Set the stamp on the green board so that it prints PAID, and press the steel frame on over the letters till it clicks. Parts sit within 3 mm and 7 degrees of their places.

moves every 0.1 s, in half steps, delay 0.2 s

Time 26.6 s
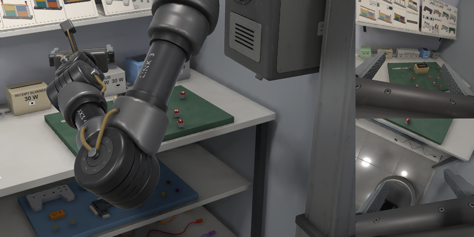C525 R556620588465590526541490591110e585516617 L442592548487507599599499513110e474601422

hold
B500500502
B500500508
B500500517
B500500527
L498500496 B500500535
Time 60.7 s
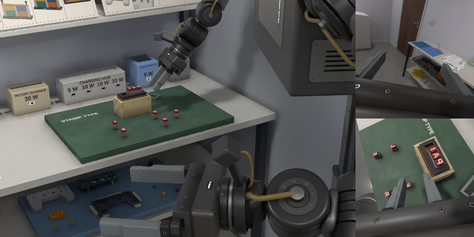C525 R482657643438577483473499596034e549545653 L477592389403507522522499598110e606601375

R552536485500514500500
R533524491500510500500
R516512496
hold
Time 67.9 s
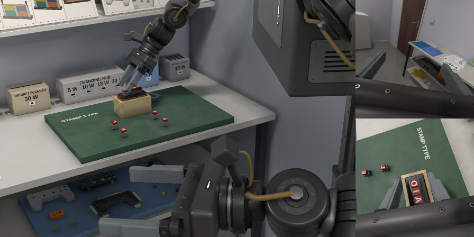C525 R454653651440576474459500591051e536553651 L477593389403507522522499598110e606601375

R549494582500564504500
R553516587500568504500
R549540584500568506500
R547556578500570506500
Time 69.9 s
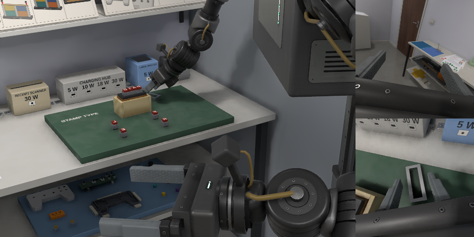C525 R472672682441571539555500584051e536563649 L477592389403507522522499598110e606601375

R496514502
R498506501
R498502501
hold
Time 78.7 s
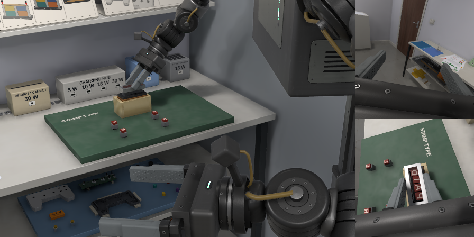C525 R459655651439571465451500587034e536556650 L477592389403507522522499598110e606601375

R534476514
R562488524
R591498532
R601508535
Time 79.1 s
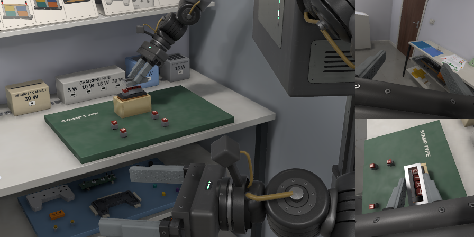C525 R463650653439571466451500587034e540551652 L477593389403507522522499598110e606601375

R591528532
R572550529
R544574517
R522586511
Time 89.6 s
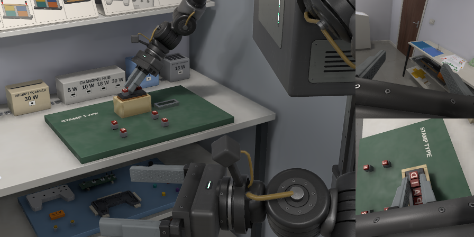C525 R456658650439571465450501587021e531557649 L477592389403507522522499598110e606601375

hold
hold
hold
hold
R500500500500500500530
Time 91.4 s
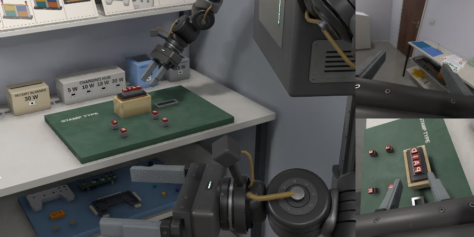C525 R476657659439571465450500587051e541555651 L477592389403507522522499598110e606601375

R553546517
R532530511
R515514505
hold
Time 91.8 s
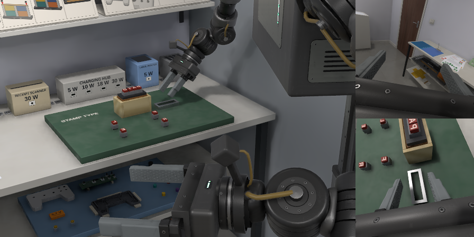C525 R488667663439571465450500587051e541568648 L477592389403507522522499598110e606601375

hold
hold
hold
R500504500
R497510499
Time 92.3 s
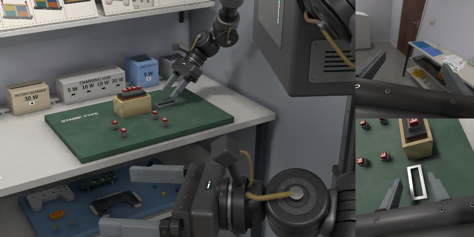C525 R489668663439571465450500587051e542569648 L477593389403507522522499598110e606601375

R494520496
R491526495
R491528495
R491522495500502500500
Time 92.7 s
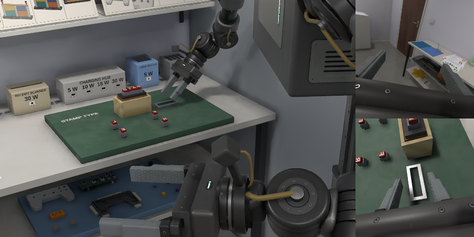C525 R488671663439571465450500587051e541574646 L477592389403507522522499598110e606601375

R494516496
R495510498
hold
hold
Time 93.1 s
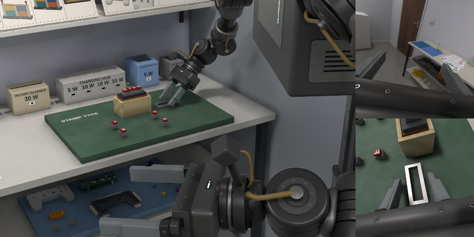C525 R486675662438571465451500587051e541579644 L477592389403507522522499598110e606601375

hold
R500500500500500500460
R500500500500500500460
R500502500500500500460
R500500500500500500461
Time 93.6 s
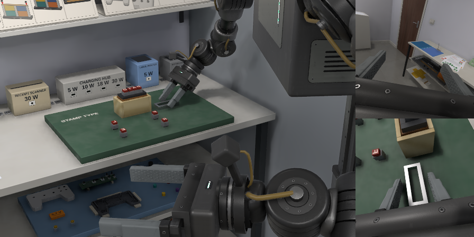C525 R486675662438571465451500587046e541579644 L477592389403507522522499598110e606601375

hold
hold
R500500500
hold
hold
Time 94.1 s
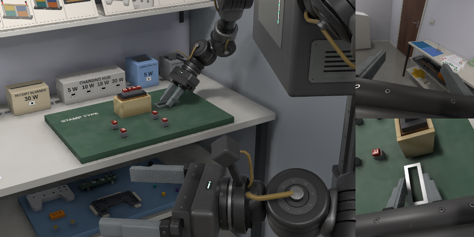C525 R486675662438571465451500587034e541579644 L477592389403507522522499598110e606601375

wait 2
R499492498
R497482499
R494458500e487442521
R490436497e493410531
R478410494e509376537
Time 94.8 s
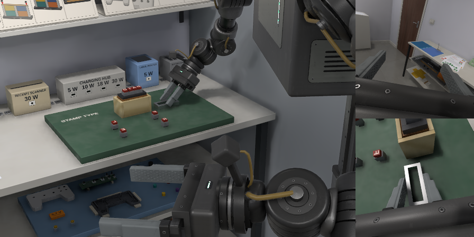C525 R486673662438571466451500587034e540573646 L477592389403507522522499598110e606601375

R465400484
R445402477
R430418470
R417448465
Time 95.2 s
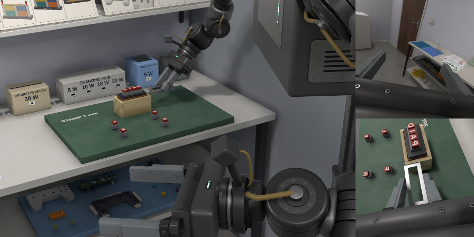C525 R480656660438571466451500587034e544550652 L477592389403507522522499598110e606601375

R415480466499498498500
R427512474
R445526481
R469530489
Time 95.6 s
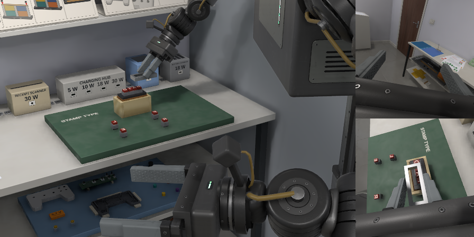C525 R466647654439571465450500587034e544547653 L477592389403507522522499598110e606601375

R489522494
R499512498
hold
hold
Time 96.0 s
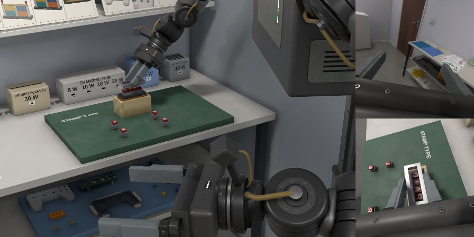C525 R458652651439571465450500587034e536552651 L477592389403507522522499598110e606601375

hold
R501506502
R502512504501500502500
R501514502
R498510501
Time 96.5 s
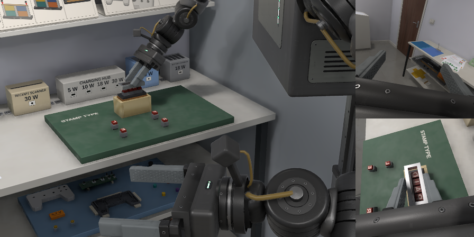C525 R458653651439571465450500587034e536553651 L477593389403507522522499598110e606601375

R499506498
R500502500
hold
hold
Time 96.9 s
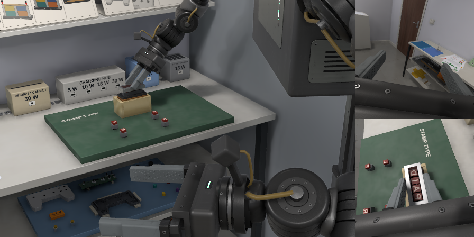C525 R458655651438571465450500587034e535555650 L477592389403507522522499598110e606601375

hold
R500500500
R500504500
R500508500499500498500
R500510500
R500510500
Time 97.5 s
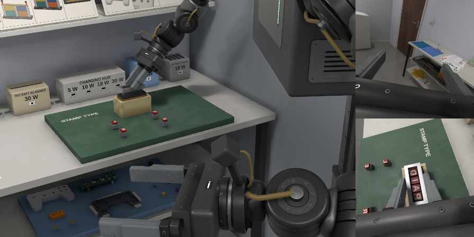C525 R458656652438571465450500587034e534556650 L477592389403507522522499598110e606601375

R502512499
R500512500
R500510500
R502506499500500500500
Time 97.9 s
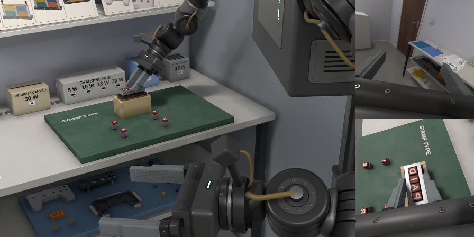C525 R458658651439571465450500587034e533558649 L477592389403507522522499598110e606601375

R500500500
hold
hold
hold
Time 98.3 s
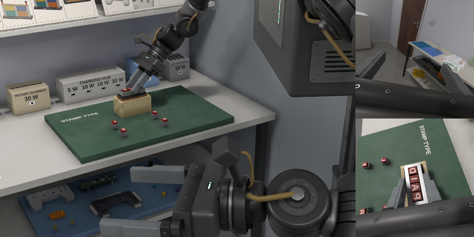C525 R458658652439571465450500587034e533558649 L477593389403507522522499598110e606601375

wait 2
R501504502
R501510502
R503516501
R503524501
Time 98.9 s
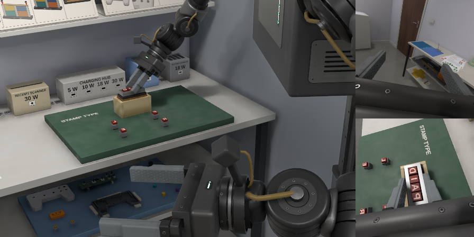C525 R458658652438570464450500587034e533558649 L477592389403507522522499598110e606601375

R501530502
R501536502
R501540502
R501542502
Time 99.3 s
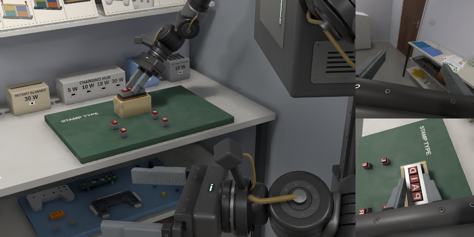C525 R458659651437569464450500587034e532561648 L478593388403507522522499598110e606601375

hold
hold
R501532502
R501520502
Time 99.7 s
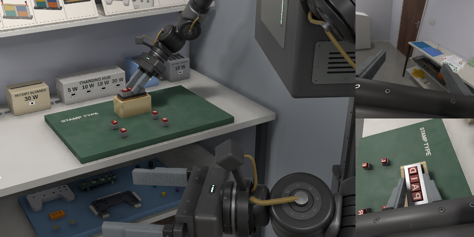C525 R458659651436568464450499587034e532561648 L478593388403507522522499598110e606601375

R501510502
R501502502501500493523
R501500502
R500498500
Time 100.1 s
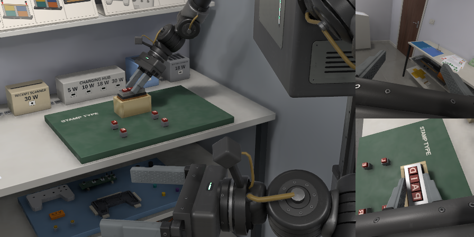C525 R458659652438570464450500587038e533559649 L477593389403507522522499598110e606601375

hold
hold
hold
R501500502
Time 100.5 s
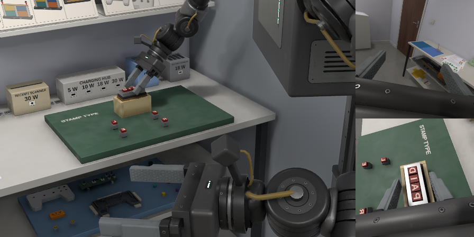C525 R458659652439571465450500587057e533558649 L477592389403507522522499598110e606601375

R501494502
R504484500
R516468496
R530454494
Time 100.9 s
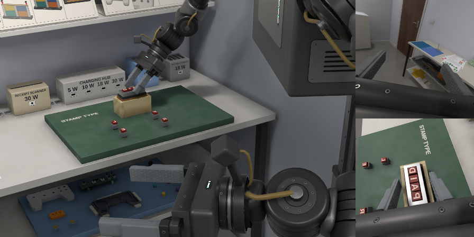C525 R459657652439571465450500587057e534557649 L477592389403507522522499598110e606601375

R552442494
R568436492
R573442489
R567452490
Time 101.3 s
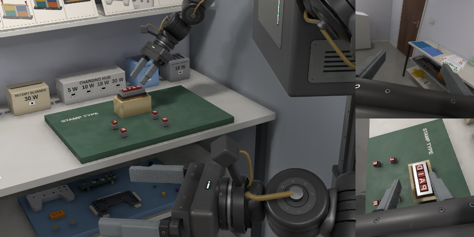C525 R466648651439571465450500587057e541549652 L477592389403507522522499598110e606601375

R551468492
R533480495
R514492497
R504498498
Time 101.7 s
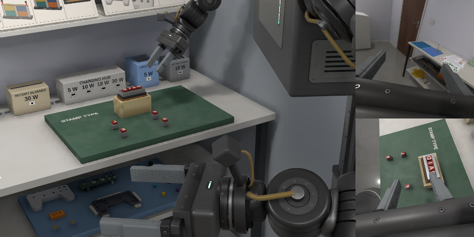C525 R479639649439571465450500587057e557538653 L477592389403507522522499598110e606601375

hold
hold
hold
hold
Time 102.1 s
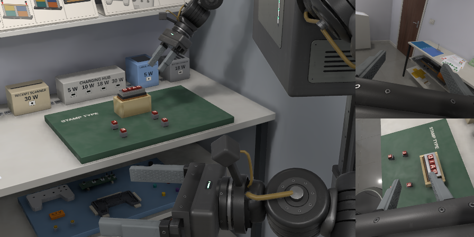C525 R479639649439571465450500587057e558538653 L477592389403507522522499598110e606601375

hold
hold
hold
hold
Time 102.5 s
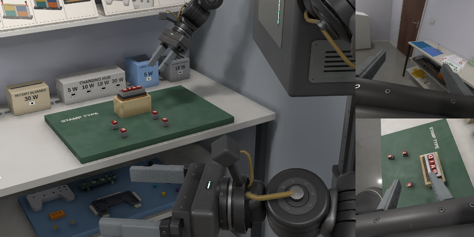C525 R479639649439571465450500587057e558538653 L477592389403507522522499598110e606601375

hold
hold
hold
hold
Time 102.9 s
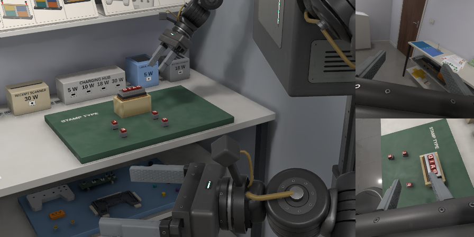C525 R479639649439571465450500587057e558538653 L477592389403507522522499598110e606601375

done
